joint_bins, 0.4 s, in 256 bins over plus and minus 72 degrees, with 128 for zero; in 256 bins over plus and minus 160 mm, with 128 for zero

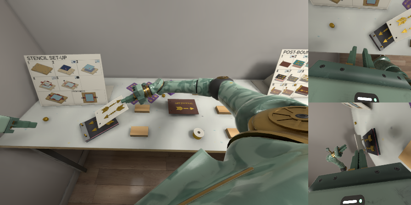R joints 62 48 -79 78 -33 46 -25, 558 -143 102, 29 92 -25, -4 -25 -97, 1. L joints 76 48 -66 93 -126 84 -28, 583 221 170, 34 -33 -88, -70 -71 0, 19. Torso joints 352. Base. Head -34 47. Camera 127 -45 537, 56 -38 -73, -57 -83 0

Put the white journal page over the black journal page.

131 105 127 98 124 154 111 0 128 128 128 128 128 128 128 45 128 128 128 128 128 128
